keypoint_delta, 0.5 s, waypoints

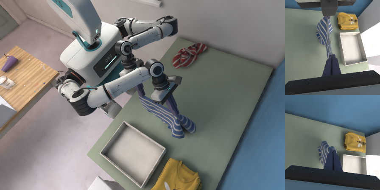R 8 749 324, 26 89 -37, -58 -16 -80, 2. L -154 749 445, 13 91 -40, -57 -26 -78, 3. Base. Camera 1004, -17 85 50, 98 20 0

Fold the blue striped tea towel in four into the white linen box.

R493499495500501502495499495 L493499496494496493500500499 B500500500
